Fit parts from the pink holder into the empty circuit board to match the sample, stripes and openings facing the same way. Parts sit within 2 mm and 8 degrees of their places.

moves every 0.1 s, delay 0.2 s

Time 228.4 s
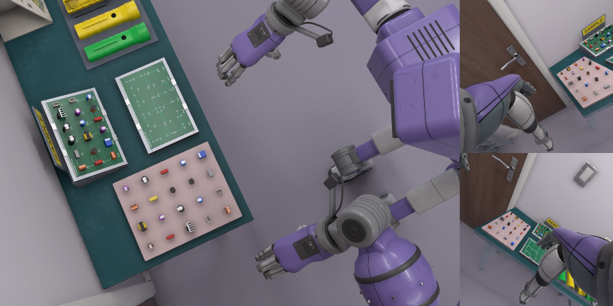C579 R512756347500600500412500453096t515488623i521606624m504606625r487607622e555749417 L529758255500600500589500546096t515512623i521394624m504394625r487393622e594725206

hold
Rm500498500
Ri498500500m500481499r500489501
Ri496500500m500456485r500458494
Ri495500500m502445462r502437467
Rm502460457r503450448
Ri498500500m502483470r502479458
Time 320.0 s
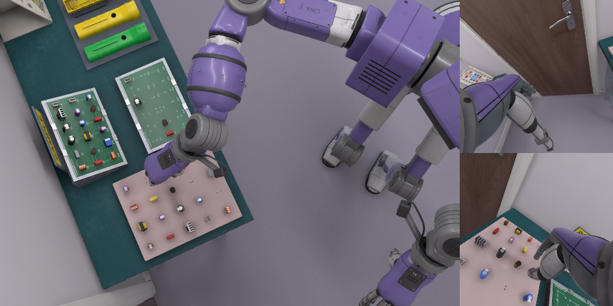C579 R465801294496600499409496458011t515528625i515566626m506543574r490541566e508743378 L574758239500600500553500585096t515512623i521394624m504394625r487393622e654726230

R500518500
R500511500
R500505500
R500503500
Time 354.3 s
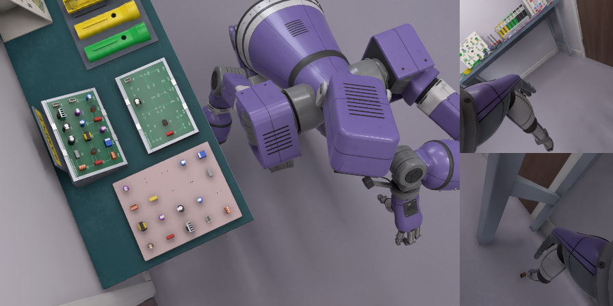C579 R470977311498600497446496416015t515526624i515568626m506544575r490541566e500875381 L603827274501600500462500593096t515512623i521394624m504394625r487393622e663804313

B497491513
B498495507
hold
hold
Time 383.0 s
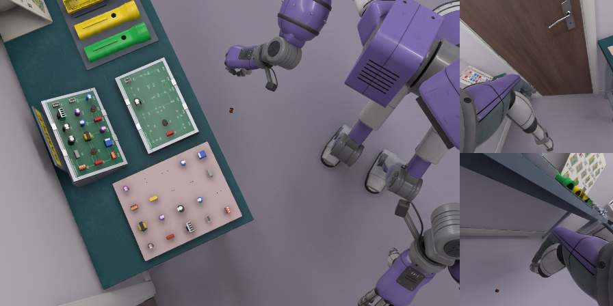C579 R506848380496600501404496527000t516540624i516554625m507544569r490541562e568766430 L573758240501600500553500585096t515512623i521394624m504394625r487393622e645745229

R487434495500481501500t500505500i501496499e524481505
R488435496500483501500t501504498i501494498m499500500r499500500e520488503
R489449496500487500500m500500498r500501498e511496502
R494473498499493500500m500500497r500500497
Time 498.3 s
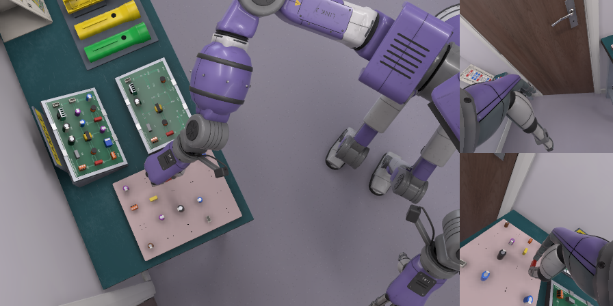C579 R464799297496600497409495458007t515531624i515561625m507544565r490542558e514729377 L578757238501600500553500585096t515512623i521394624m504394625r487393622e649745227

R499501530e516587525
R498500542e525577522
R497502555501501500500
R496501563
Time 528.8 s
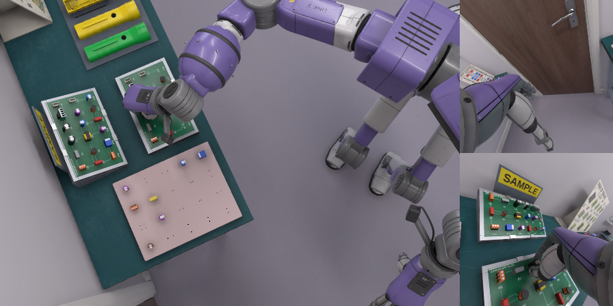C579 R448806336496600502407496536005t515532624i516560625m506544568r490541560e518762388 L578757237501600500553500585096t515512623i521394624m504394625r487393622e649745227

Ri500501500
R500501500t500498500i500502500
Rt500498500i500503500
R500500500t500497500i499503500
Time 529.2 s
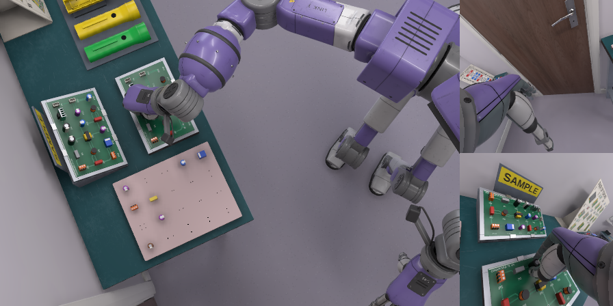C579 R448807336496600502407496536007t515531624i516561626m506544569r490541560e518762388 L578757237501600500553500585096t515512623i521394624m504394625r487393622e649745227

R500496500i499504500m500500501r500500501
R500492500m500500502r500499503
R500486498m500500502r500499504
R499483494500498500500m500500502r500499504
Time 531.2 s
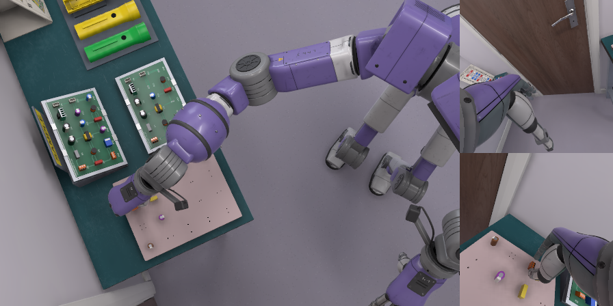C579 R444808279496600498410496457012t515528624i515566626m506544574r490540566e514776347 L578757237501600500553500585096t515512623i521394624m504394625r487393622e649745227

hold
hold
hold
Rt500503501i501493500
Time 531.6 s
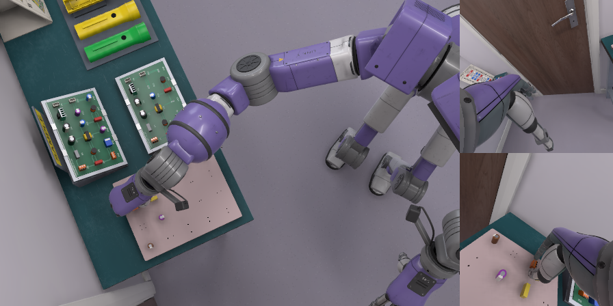C579 R444810279496600498410496457012t515528624i515566626m506544574r490540566e515776348 L578757237501600500553500585096t515512623i521394624m504394625r487393622e649745227

Rt500504501
Rt500504500i501493499
Rt500506500i501493500
Rt500503499i500496499
Rt500507498i501492497m500500498r500500498
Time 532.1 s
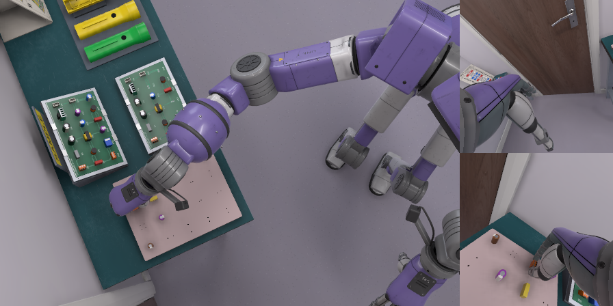C579 R444810279496600498410496457006t515531625i516560626m506544575r490540566e515776348 L578757237501600500553500585096t515512623i521394624m504394625r487393622e649745227

R500501500t501508497i502491496m500500497r500500497
R500502500m500500497r500500497
R500500500m500500497r500500497
R500494500m500500497r500500497
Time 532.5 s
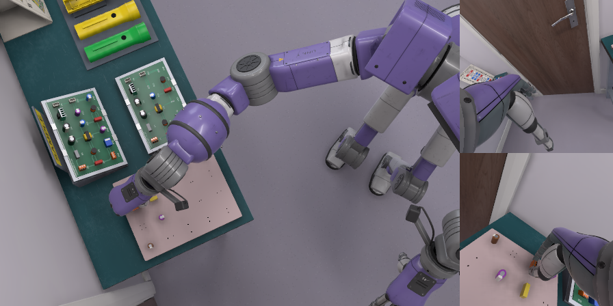C579 R444810279496600498410496457005t515532624i516558626m506544572r490540564e515776348 L578757237501600500553500585096t515512623i521394624m504394625r487393622e649745227

R501485500m500500497r500500497
R501474502500502500500
R504472507500506500500i500493498m500500497r500501498
R509483516500514500500
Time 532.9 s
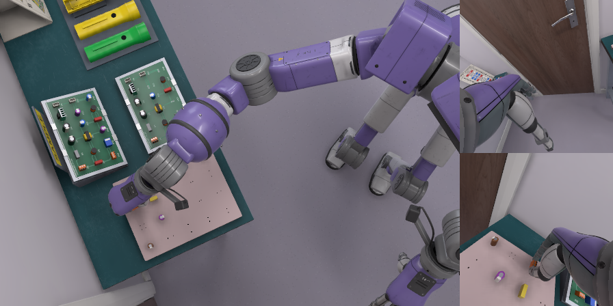C579 R444806279496600498410496457005t515532624i517558625m506544569r490540560e514776348 L578757237501600500553500585096t515512623i521394624m504394625r487393622e649745227

R513493524500522500500e499500519
R516499529500526500500m500500498r500501499
R518500532500529500500
R518500532500529499500
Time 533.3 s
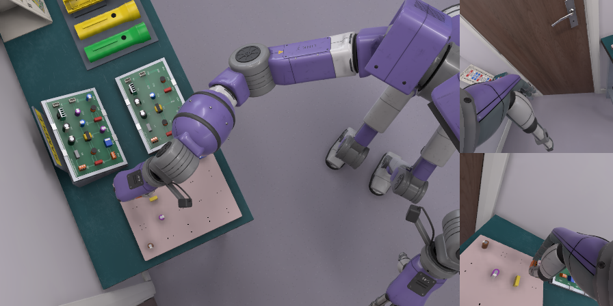C579 R448799287495600499402495480005t515532624i516559626m507544566r490541559e514774352 L578757237501600500553500585096t515512623i521394624m504394625r487393622e649745227

R517500532501529499500
R518501533501530499500
R518501532501529499500
R516501528501526499500e501501506
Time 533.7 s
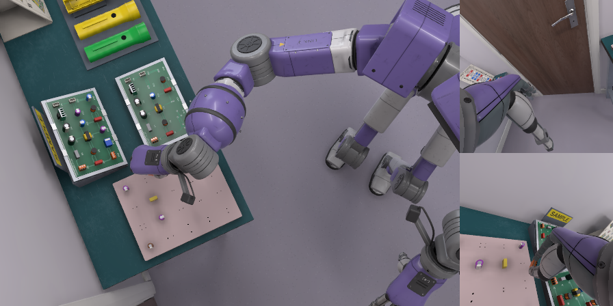C579 R456799300495600500402495521005t515532624i516559626m507544565r490542558e514776359 L578757237501600500553500585096t515512623i521394624m504394625r487393622e649745227

R514500524501523500500e495484512
R513500523501522500500e489461520
R513499524500521499500e489451522
R513500526500522499500e492453516
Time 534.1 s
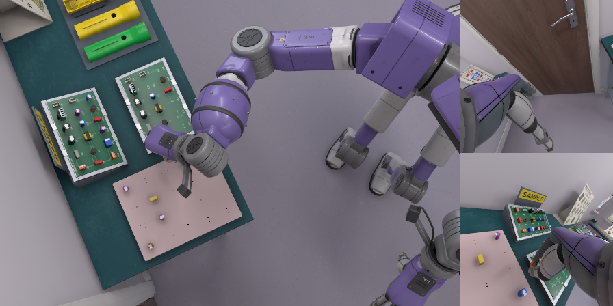C579 R463799311495600502416495554005t515532624i516559626m507544565r490542558e514774363 L578757237501600500553500585096t515512623i521394624m504394625r487393622e649745227

R513501525500522499500e496461513
R512500525500522499500e498465511
R511501523500520499500e499472507
R511502521500518499500e500480506
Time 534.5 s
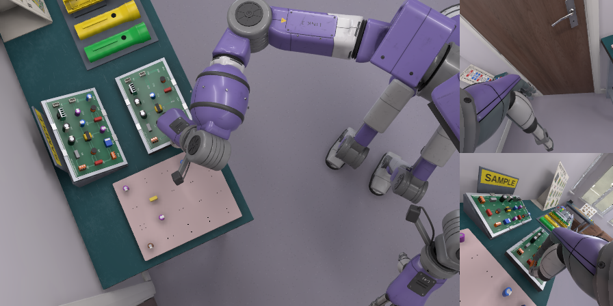C579 R468799321496600503437495577005t515532624i516559626m507544565r490542558e511756370 L578757237501600500553500585096t515512623i521394624m504394625r487393622e649745227

R510505518500516499500e501487506
R506510511500510499500e500494502
R502515504
R500513500
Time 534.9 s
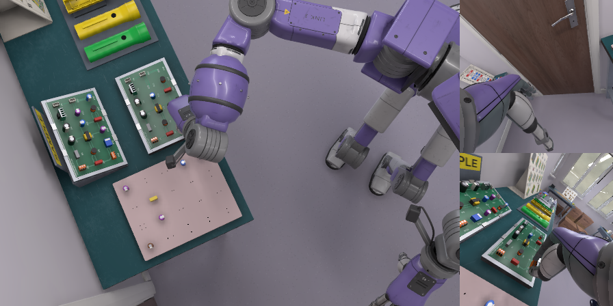C579 R473801329497600504458495591005t515532624i516559626m507544565r490542558e511747374 L578757237501600500553500585096t515512623i521394624m504394625r487393622e649744227

R500508500
R500504500
R500502500
hold
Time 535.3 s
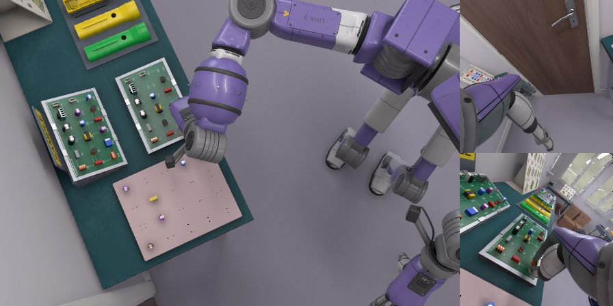C579 R473806330498600504459496591005t515532624i516559626m507544565r490542558e511747373 L578757237501600500553500585096t515512623i521394624m504394625r487393622e649745227

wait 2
R500502500
R499504500
R499503501
hold
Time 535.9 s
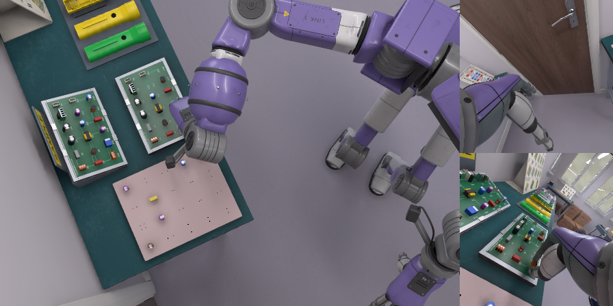C579 R473806330498600504459496591005t515532624i516559626m507544565r490542558e511747373 L578757237501600500553500585096t515512623i521394624m504394625r487393622e649745227

R500500500
R501500498
R501502499
R500503500
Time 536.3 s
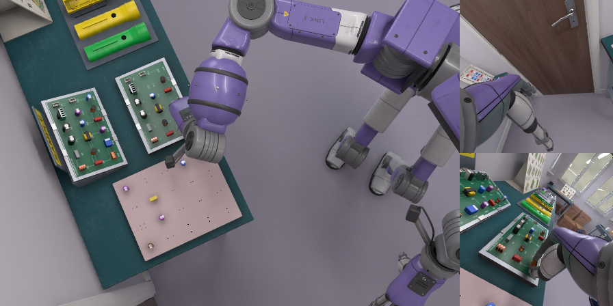C579 R473807330498600504459496591005t515532624i516559626m507544565r490542558e511747373 L578757237501600500553500585096t515512623i521394624m504394625r487393622e649745227

hold
hold
hold
hold
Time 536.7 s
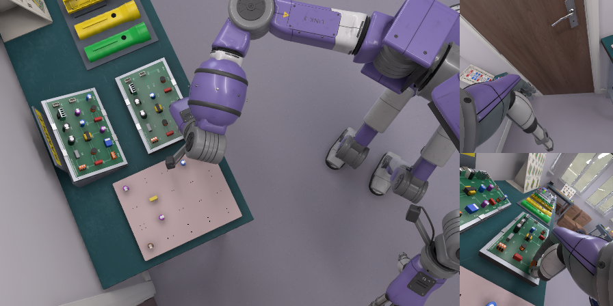C579 R473808330498600504459496591005t515532624i516559626m507544565r490542558e511747373 L578757237501600500553500585096t515512623i521394624m504394625r487393622e649745227

hold
Rt501503500i501496499
R500501500t500501500i500499500
Rt500499500i500501500
Rt500499500i500502500
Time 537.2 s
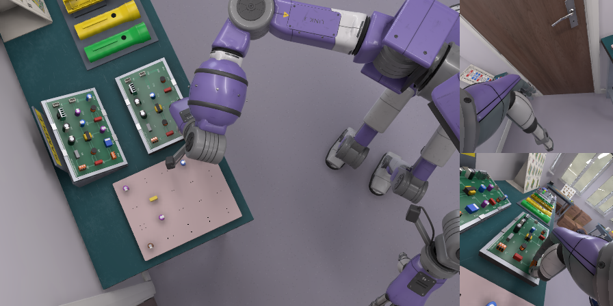C579 R473808330498600504459496591005t515532624i516559626m507544565r490542558e511747373 L578757237501600500553500585096t515512623i521394624m504394625r487393622e649745227

Rt500498500i500502500
R500499500t500497500i499503500
R500496501i499503500
R500491500t500499500i499504500m500499503r500499504
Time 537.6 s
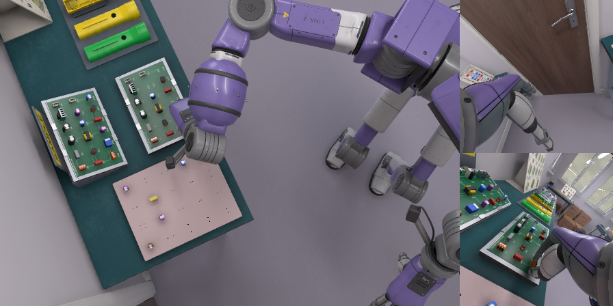C579 R473808330498600504459496591008t515530625i516561626m507544565r490542558e511747373 L578757237501600500553500585096t515512623i521394624m504394625r487393622e649745227

R500485498500499500500m500498504r500499505
R499481493500497500500m500498505r500499506
R495484478500491500500i500500499m500499504r500499504
R492492461500484500500
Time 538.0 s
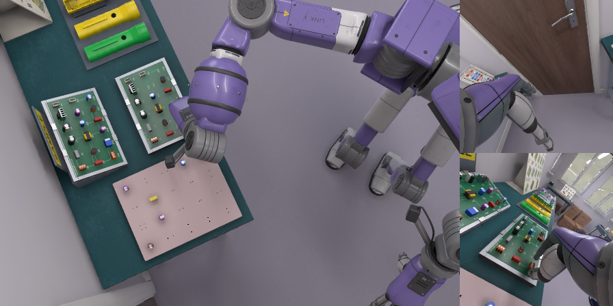C579 R473803329498600504458496591011t515528625i515566626m507543568r490541562e511746373 L578757237501600500553500585096t515512623i521394624m504394625r487393622e649745227

R489497446500478500500m500500502r500500502e493495462
R488500439500476500500m500500502
R487499436500474500500
R487500435500473500500m499501501
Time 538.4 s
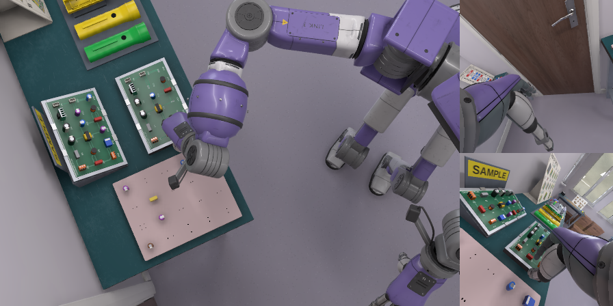C579 R470800315498600504441496580011t515528625i515565625m507542571r490540565e509745364 L578757237501600500553500585096t515512623i521394624m504394625r487393622e649745227

R487500435499474501500m499501501
R488501439499475501500e505497462
R491505453499480501500m500501501
R494509468499487501500m500501501
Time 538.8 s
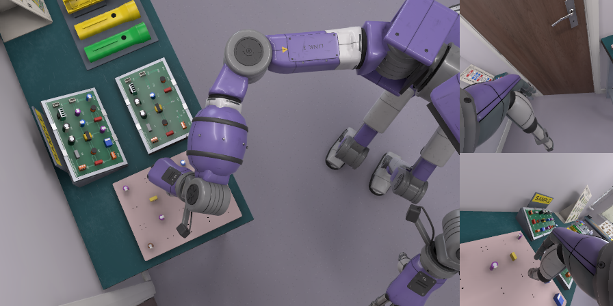C579 R464800288497600503415496553011t515528625i515566625m506543573r490540566e509745345 L578757237501600500553500585096t515512623i521394624m504394625r487393622e649745227

R496517484499493500500
R498520494
R500518500
R500511500
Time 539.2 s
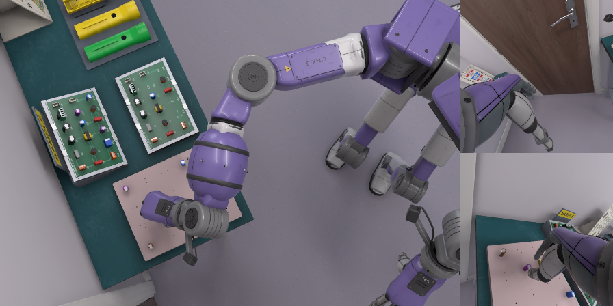C579 R461803273496600502406496534011t515528625i515566625m506543574r490540566e511746335 L578757237501600500553500585096t515512623i521394624m504394625r487393622e649744227

R500506500
R500503500
hold
hold
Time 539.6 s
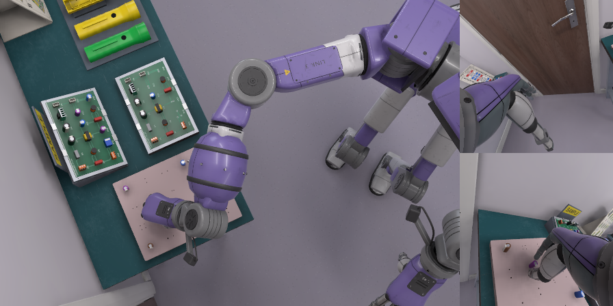C579 R461809273496600501406496534011t515528625i515566625m506543574r490540566e511748335 L578757237501600500553500585096t515512623i521394624m504394625r487393622e649744227

hold
Rt500506500i500496500
hold
Rt500505500i500496500
Rt500505500i500496500
